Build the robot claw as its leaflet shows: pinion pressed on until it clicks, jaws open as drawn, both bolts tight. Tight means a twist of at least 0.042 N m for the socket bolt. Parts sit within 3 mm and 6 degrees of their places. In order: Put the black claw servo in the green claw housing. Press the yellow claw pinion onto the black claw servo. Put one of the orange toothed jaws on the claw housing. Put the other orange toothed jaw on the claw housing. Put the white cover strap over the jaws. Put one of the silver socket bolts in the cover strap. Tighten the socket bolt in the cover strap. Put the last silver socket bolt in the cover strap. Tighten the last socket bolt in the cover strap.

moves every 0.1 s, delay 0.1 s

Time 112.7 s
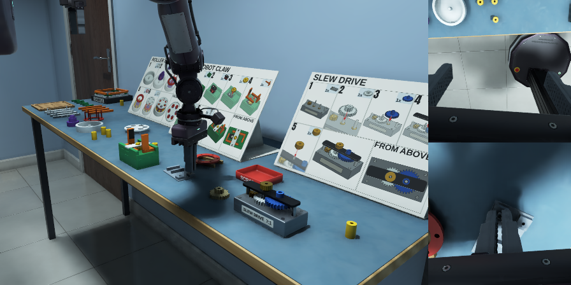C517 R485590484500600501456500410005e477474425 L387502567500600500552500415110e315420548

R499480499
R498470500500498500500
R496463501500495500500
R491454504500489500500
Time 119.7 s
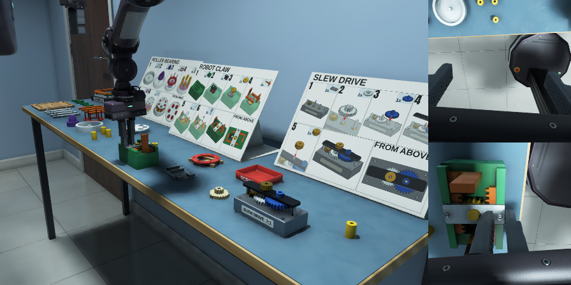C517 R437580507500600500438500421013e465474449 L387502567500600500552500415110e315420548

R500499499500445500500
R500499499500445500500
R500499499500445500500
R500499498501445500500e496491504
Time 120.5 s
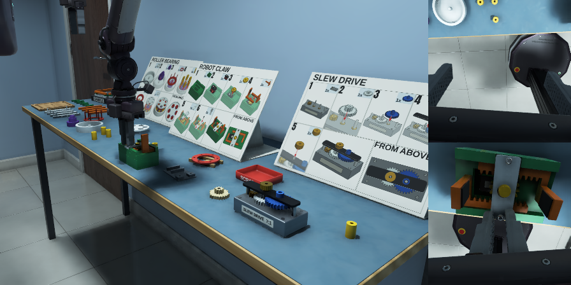C517 R437580507500600500585500447013e461463454 L387502567500600500552500415110e315421548

R500499499500449500500e498500502
R499499499500468500500
R499499499500489500500
hold
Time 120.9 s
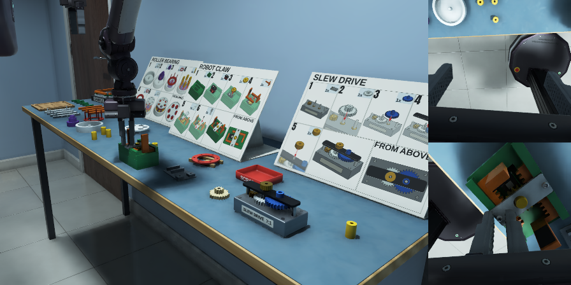C517 R437579507500600500599500513013e461463454 L388502567500600500552500415110e315421548

hold
R500499498
R500499497
hold
hold
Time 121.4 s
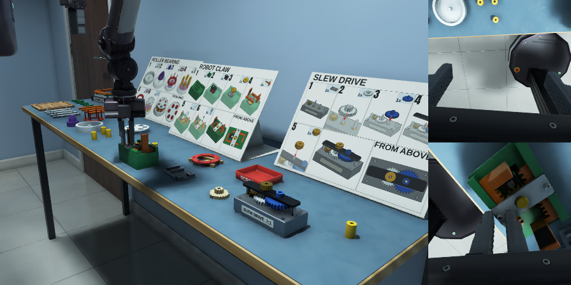C517 R437580507500600500599500515013e461463454 L388502567500600500552500415110e315421548

hold
R500499499500500500487
hold
hold
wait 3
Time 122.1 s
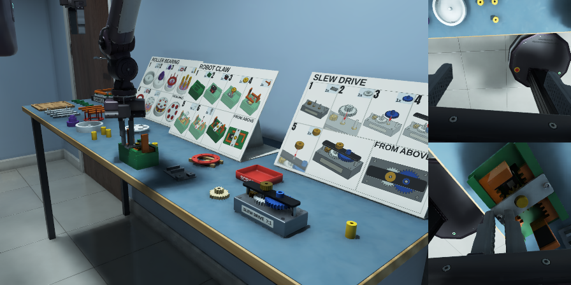C517 R437579507500600500599500514005e461463454 L387502567500600500552500415110e315421548

hold
hold
R499500498500512500500
R499501498501535500500
R500501498501550500500
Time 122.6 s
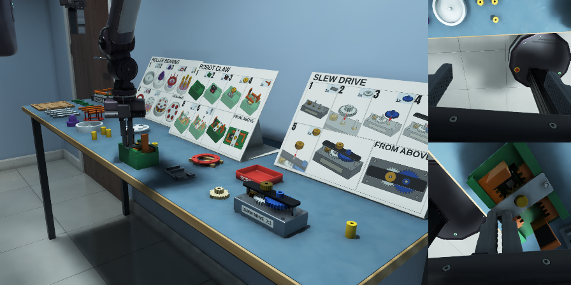C517 R437579507500600500600500507005e461463453 L387502568500600500552500415110e315421548

R500501498500554500500
R500502498500555500500
R500502498500556500500
R500503498500556500500e502519494
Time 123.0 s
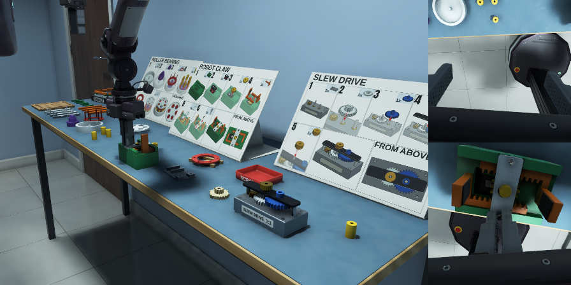C517 R437580507500600501575500434005e465472449 L388502567500600500552500415110e315421548

R500503498500555500500
R500503498500555500500
R500503498500555500500
R500503498500555500500
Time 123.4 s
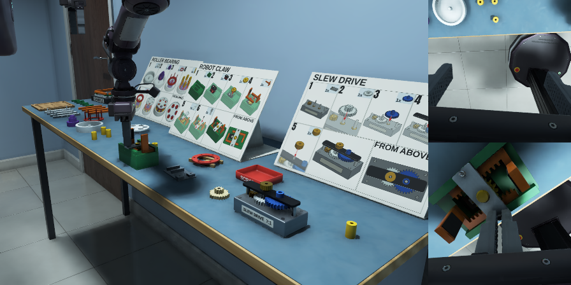C517 R437580507500600500501500400005e466480446 L387502567500600500552500415110e316420548

R500503498500555500500e498515497
R500503498500555500500e499505499
R500503498500555500500e499501501
R500503498500556500500e499502501
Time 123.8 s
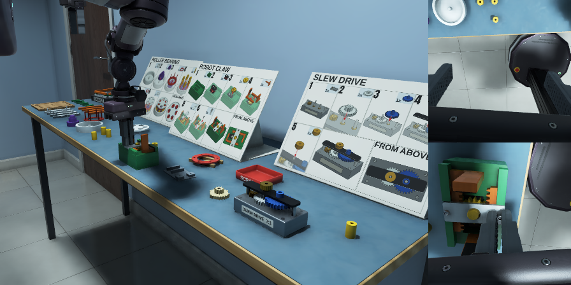C517 R437580507500600500427500432005e466485444 L387502567500600500552500415110e316420548

R500503498500556500500e499501501
R500502498500555500500e499502500
R500502498500555500500e499500501
R500501498500555500500
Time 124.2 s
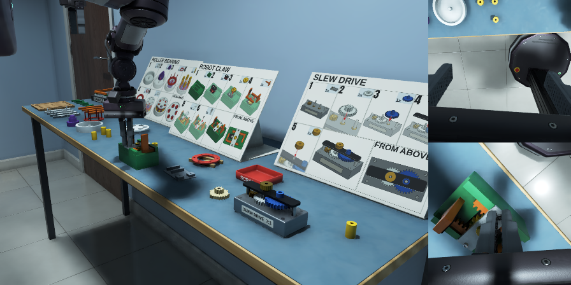C517 R437580507500600500400500509005e466485444 L387502567500600500552500415110e316420548

R500501498500555500500e498511498
R500500498500543500514
R500500498500520500508
R500500498500505500500
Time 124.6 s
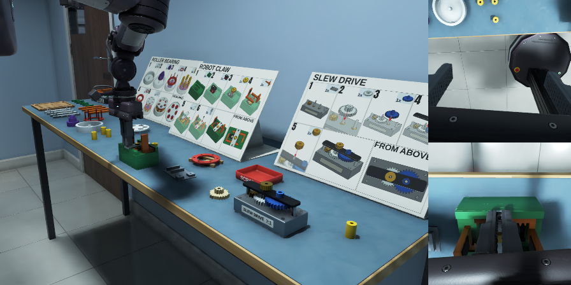C517 R437580507500600500435500576005e466488443 L387502568500600500552500415110e316420548

hold
R499499499500487500500
R499499499500465500500
R499499499500450500500
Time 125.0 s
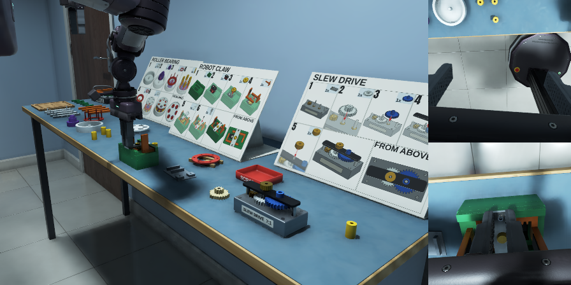C517 R437580507500600500432500574013e466488443 L388502567500600500552500415110e315420548

R500498499501445500500e501482507
R500499499501445500500
R500499499500445500500
R499499499500445500500e497483509
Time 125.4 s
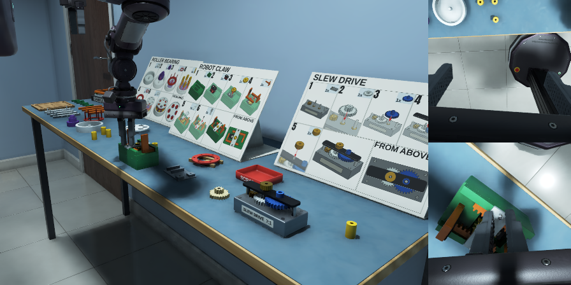C517 R437580507500600500400500503013e466482445 L387502567500600500552500415110e315421548

R500499499500445500500
R500499499500445500500
R499499499500445500500e495482509
R500499499500445500500
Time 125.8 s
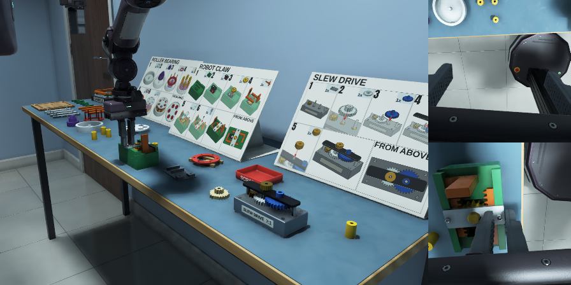C517 R437580507500600500431500428013e465474448 L387502568500600500552500415110e315420548

R500499499500445500500
R499499498500445500500e492481510
R499499498501445500500
R500499499501445500500e495491505
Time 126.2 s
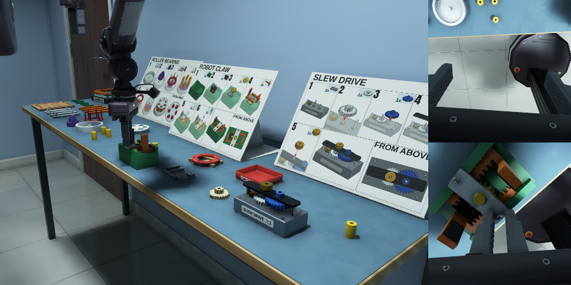C517 R437580507500600500507500400013e462466452 L388502567500600500552500415110e315420548

R500499499500445500500e498501502
R500500498500446500500e500504500
R500500499500445500500e501502500
R500499499500445500500e497499503
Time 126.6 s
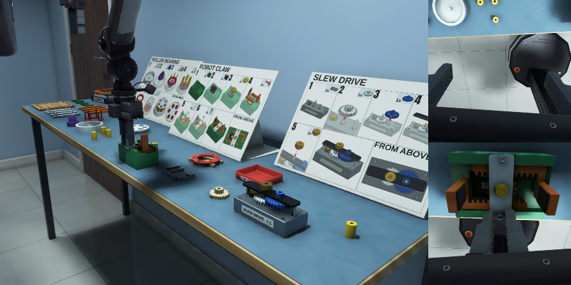C517 R437580507500600500579500438013e462464453 L387502567500600500552500415110e315421548

R500499499500445500500e498500502
R499499498500457500500
R499499498500480500500
R500500499500495500500
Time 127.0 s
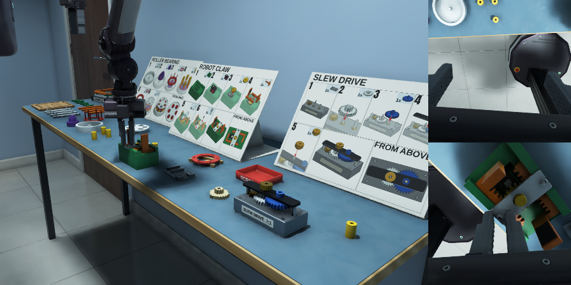C517 R437580507500600500599500510013e461463454 L387502568500600500552500415110e315421548

hold
hold
R499499499501501500487
hold
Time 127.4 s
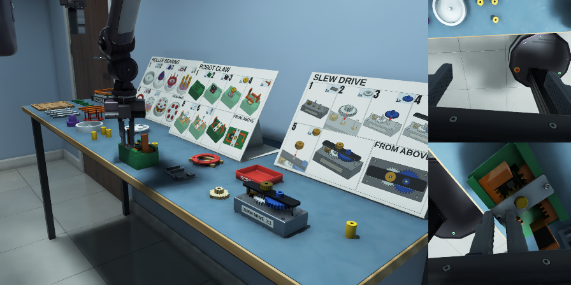C517 R438580507500600500599500515013e461462454 L388502567500600500552500415110e315420548

R500499498500500500500
R500499498
hold
hold
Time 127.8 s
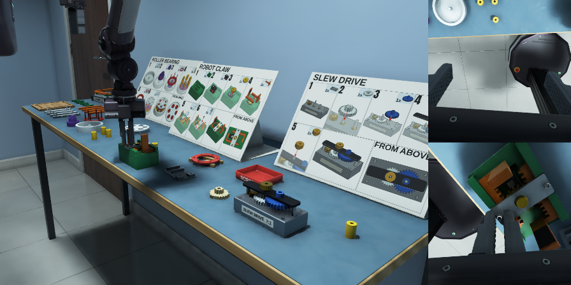C517 R437580507500600500599500515005e461462454 L387502567500600500552500415110e315420548

hold
hold
R499500499500513500500
R499500499500535500500
R500501499501550500500
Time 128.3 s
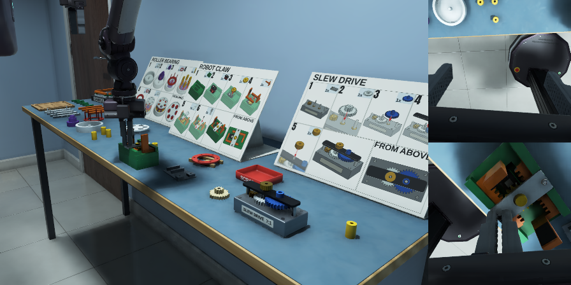C517 R437580507500600500600500499005e461463454 L387502567500600500552500415110e315420548

R500502498500554500500
R500502498500555500500
R500502498500555500500
R500503498500555500500
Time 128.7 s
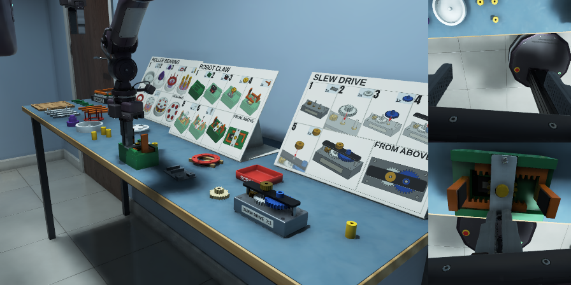C517 R437580507500600500568500426005e465472450 L387502567500600500552500415110e315420548

R500503498500555500500e501518495
R500503498500555500500
R500503498500555500500
R500503498500556500500
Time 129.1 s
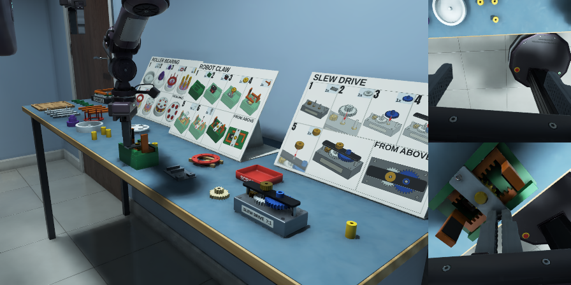C517 R437580507500600500491500400005e466479446 L387502567500600500552500415110e316420548

R500503497500556500500e499516495
R500503497500555500500e499506499
R500503498500555500500e499501501
R500503498500555500500e498503502
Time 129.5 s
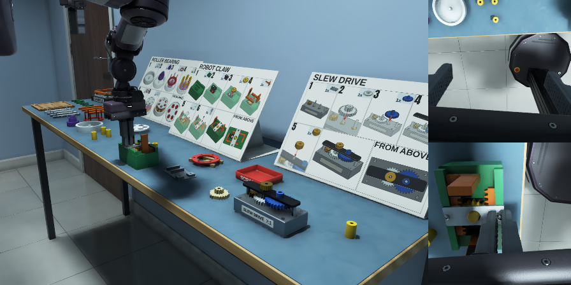C517 R437580507500600501420500440005e466485444 L387502567500600500552500415110e316420548

R500503498500556500500e498501503
R500502498500555500500e499502500
R500502498500555500500e499501501
R500501498500556500500
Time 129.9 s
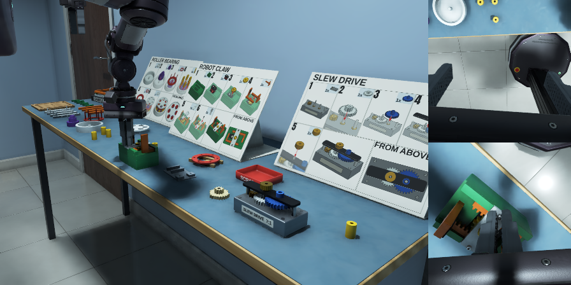C517 R437580507500600501402500519005e466485444 L387502567500600500552500415110e316420548

R500501498500555500500e498511498
R500500498500542500515
R500500497500521500508
R500500498
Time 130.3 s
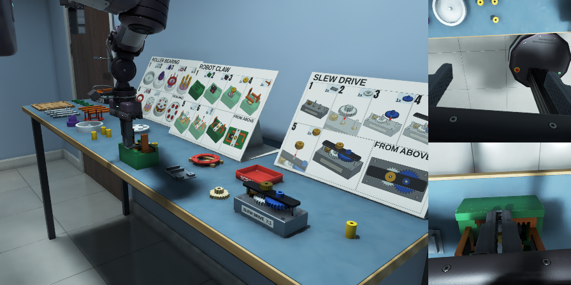C517 R437580507500600500437500577005e466488443 L388502568500600500552500415110e316420548

hold
hold
hold
hold
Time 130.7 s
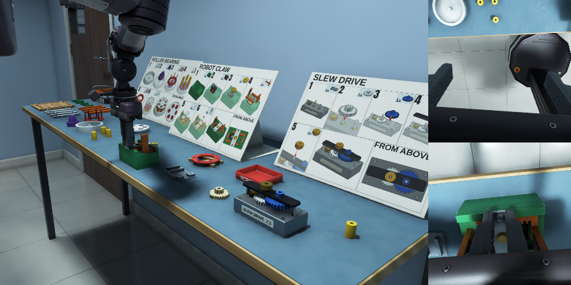C517 R438580507500600500438500579013e466489443 L388502567500600500552500415110e315420548

hold
R499499498500487500500
R499499498500465500500
R500499499500450500500e501485505
R500499500500446500500
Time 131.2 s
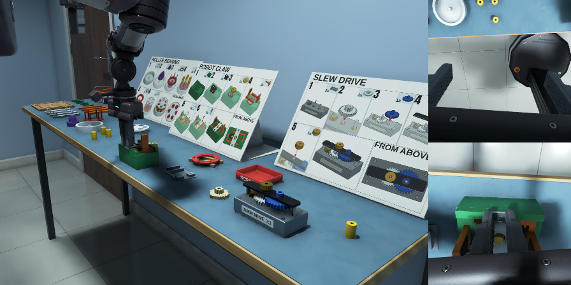C517 R437580507500600500421500561013e466487443 L387502567500600500552500415110e315420548

R500499499500445500500
R499499499500445501500e499482507
R499499499500445500500
R500499499500445500500
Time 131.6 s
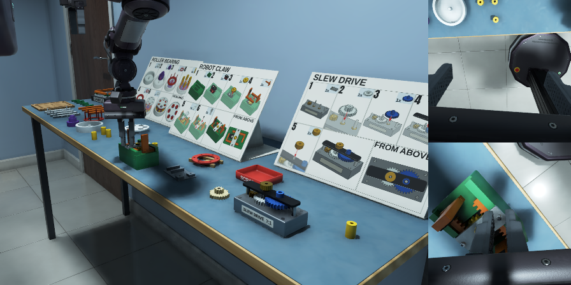C517 R437580507500600500401500483013e466480446 L388502568500600500552500415110e315420548

R500499498500445500500e497481507
R500499499501445500500
R500499499500445500500
R499499499500445500500
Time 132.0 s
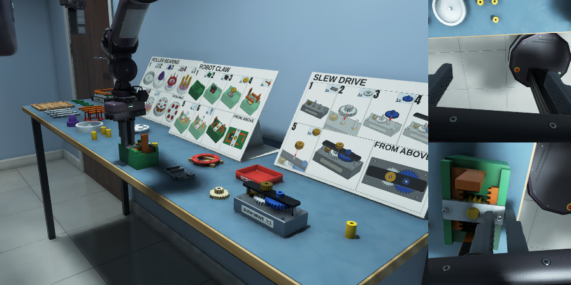C517 R437580507500600500447500415013e465472449 L387502567500600500552500415110e315420548

R500499499500445500500e493480510
R500499499500445500500
R500499499500445500500e496490505
R499499498500445500500e499501501
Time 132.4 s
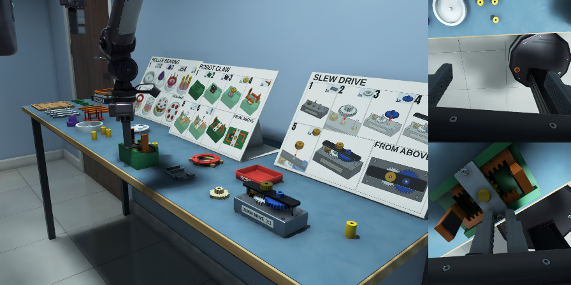C517 R438580507500600500527500404013e461464453 L388502568500600500552500415110e315420548

R499499498500445500500e500503500
R500500498500445500500e501500500
R500499499500445500500e500498501
R500499499500445500500e499501501
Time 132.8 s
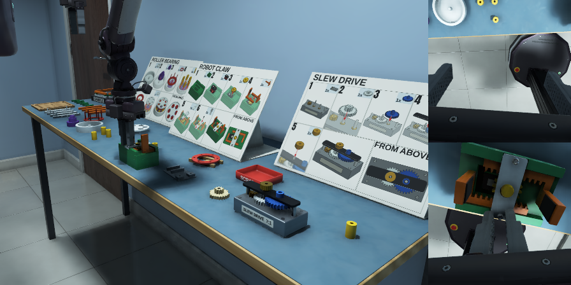C517 R437580507500600500590500456013e461463453 L388502567500600500552500415110e315420548

R499500499500457500500
R499499499500480500500
hold
hold
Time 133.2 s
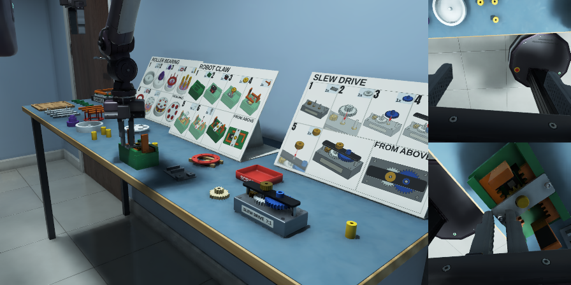C517 R437580507500600500599500514013e461462454 L387502568500600500552500415110e315421548

hold
R500500499500500500487
hold
hold
R500499498
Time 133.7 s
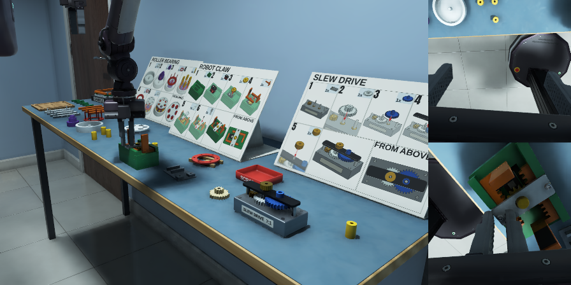C517 R437580507500600500599500515013e461462454 L388502568500600500552500415110e315421548

hold
hold
R500500499501512500500
R500500499501535500500
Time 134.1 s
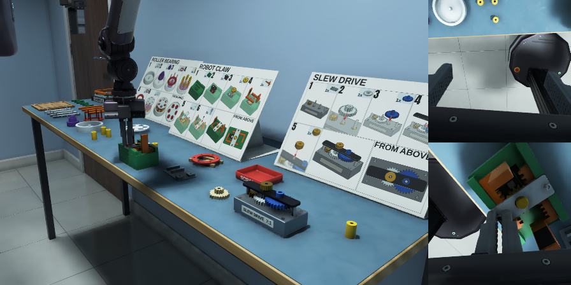C517 R437580507500600500599500512005e461462454 L387502568500600500552500415110e315421548

R500501498500550500500
R500501498500555500500
R499502498500555500500
R499502498500555500500
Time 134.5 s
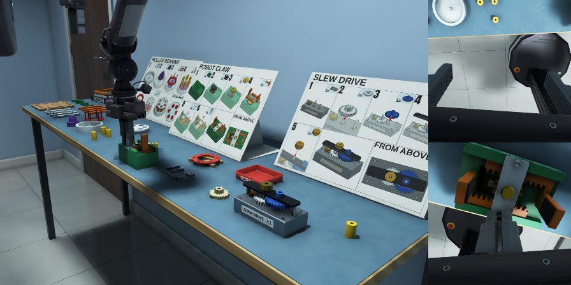C517 R438580507500600500582500442005e464469451 L388502567500600500552500415110e315421548

R499503498500555500500e502519494
R499503499500555500500
R499503499500555500500
R499503499501555501500
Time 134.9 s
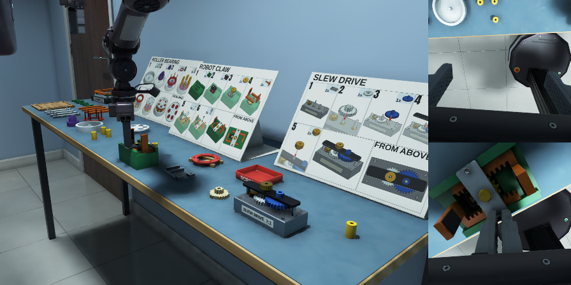C517 R438580507500600500512500401005e466477447 L387502567500600500552500415110e315420548

R499503499501555501500
R499503499500555500500e499515495
R499503499500556500500e498505501
R499503499500556500500e499502501
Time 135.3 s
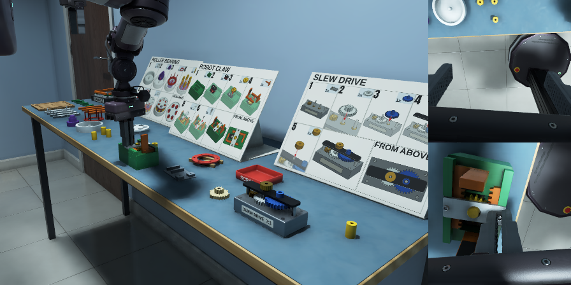C517 R437580507500600500434500425005e466485444 L388502567500600500552500415110e316420548

R499503499500555500500e499503500
R500503499500555500500e499504500
R500502499500555500500e499503500
R500502499500556500500e499500501
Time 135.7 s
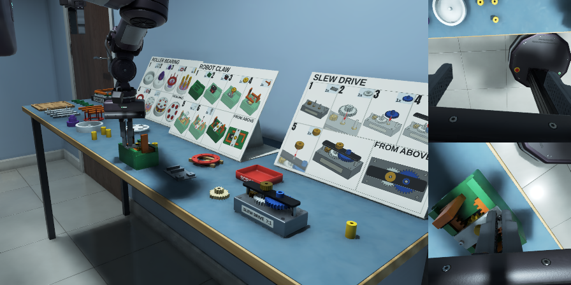C517 R437580507500600500400500498005e466485444 L387502567500600500552500415110e316420548

R500501499500556500500e499502500
R500501499501555500500
R500500499501543499514
R500500499500521500508
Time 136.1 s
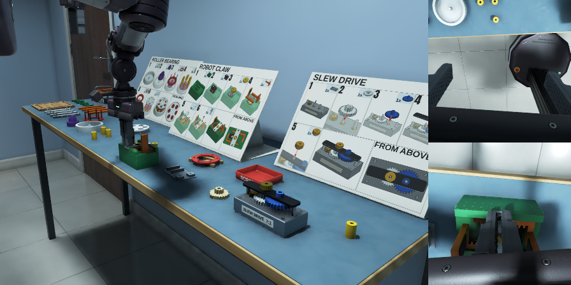C517 R437580507500600500430500572005e466487443 L387502568500600500552500415110e316420548

R500500499500505500500
hold
hold
hold
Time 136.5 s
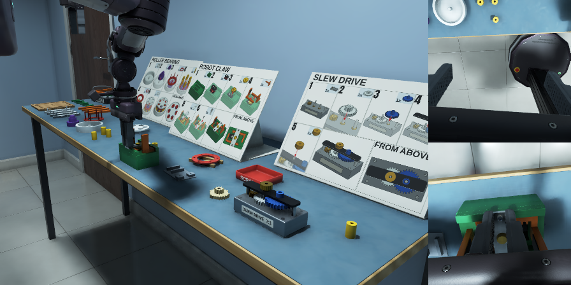C517 R438580507500600500438500579013e466489443 L387502568500600500552500415110e315420548

R499499498500487500500
R500499498500465500500e501488505
R500499499500450500500
R500499499500446500500
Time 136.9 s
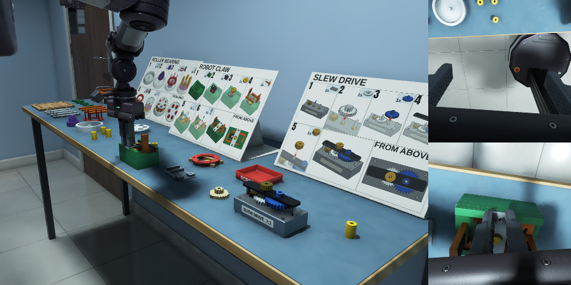C517 R438580507500600500415500553013e466487444 L388502567500600500552500415110e315421548

R499499499500445500500e499484507
R500499499500445500500
R500499499500445500500e498481508
R500499498500445501500
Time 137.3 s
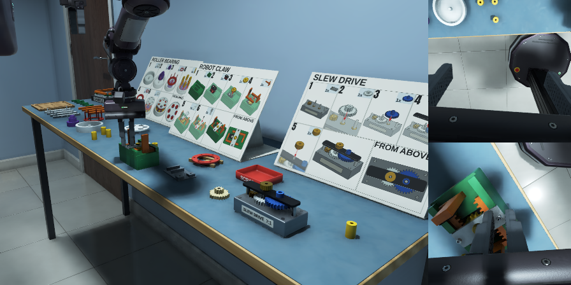C517 R438580507500600500404500472013e466480446 L387502567500600500552500415110e315420548

R500499499500445500500
R499499499500445500500e494482510
R499499499500445500500
R500499499501445500500
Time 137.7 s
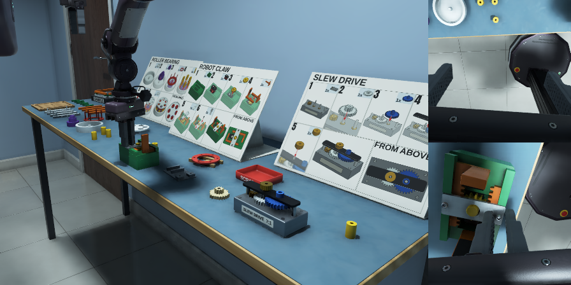C517 R438580507500600500457500410013e465472450 L388502567500600500552500415110e315420548

R500499499501445500500e492482509
R500499499500445500500
R500499498500445500500e494492506
R499499498500445500500e499500501
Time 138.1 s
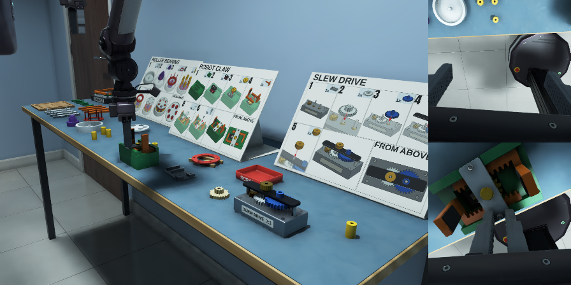C517 R438580507500600500538500407013e461463453 L387502567500600500552500415110e315420548

R499499499500445500500e499503501
R500499499500446500500e502503499
R500500499500445500500e502502499
R500500499500445500500e500499501
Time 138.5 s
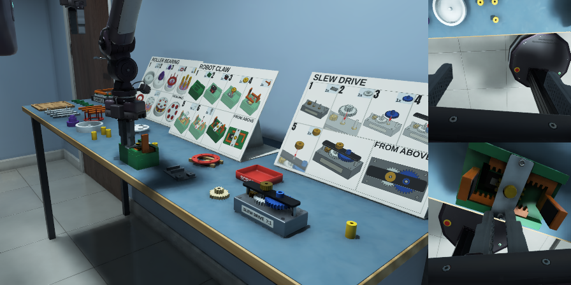C517 R437580507500600500594500465013e462464453 L388502567500600500552500415110e315420548

R500499499500457500500e498500502
R500499499500479500500
hold
hold
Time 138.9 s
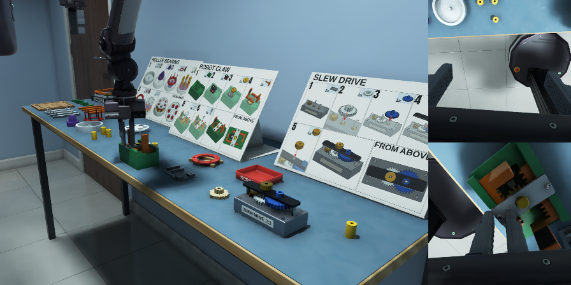C517 R438580507500600500599500515013e461463454 L387502568500600500552500415110e315420548

hold
R499499498500501500487
hold
hold
hold
